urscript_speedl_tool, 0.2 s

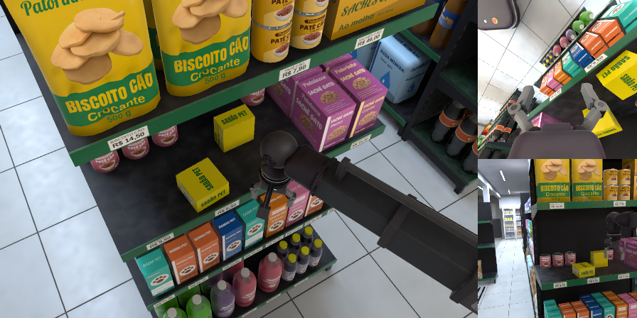R 87 894 521, 0 100 0, -97 0 26, 70. Camera 2064, 1 81 58, 100 -1 0

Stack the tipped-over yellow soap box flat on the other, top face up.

speedl(in_tool([0.002, 0.000, 0.100, 0.00, 0.00, 0.00]), a=5)
rq_move(1)
